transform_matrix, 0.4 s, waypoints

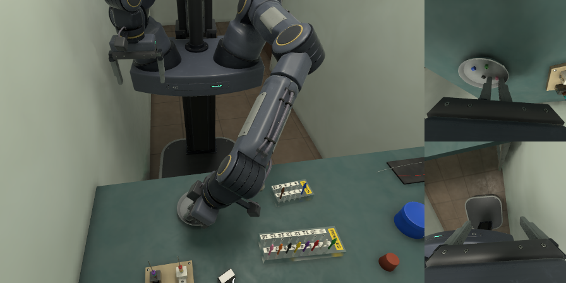R 260 -165 187, 0 0 -100, 0 -100 0, 110. L 604 -34 22, -19 -46 -87, 92 -40 1, 14. Camera 936 -3 599, -70 5 -71, 7 100 0
right matrix: 1.000 0.000 -0.002 0.260 0.000 -1.000 -0.001 -0.165 -0.002 0.001 -1.000 0.187; gripper: 0.110
left matrix: 0.347 0.918 -0.192 0.604 0.795 -0.396 -0.458 -0.034 -0.497 0.006 -0.868 0.022; gripper: 0.014

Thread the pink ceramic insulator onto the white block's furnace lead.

right matrix: 1.000 0.000 -0.001 0.261 0.000 -1.000 -0.001 -0.165 -0.001 0.001 -1.000 0.187
left matrix: 0.346 0.918 -0.193 0.605 0.795 -0.396 -0.459 -0.035 -0.497 0.006 -0.867 0.023; gripper: 0.007
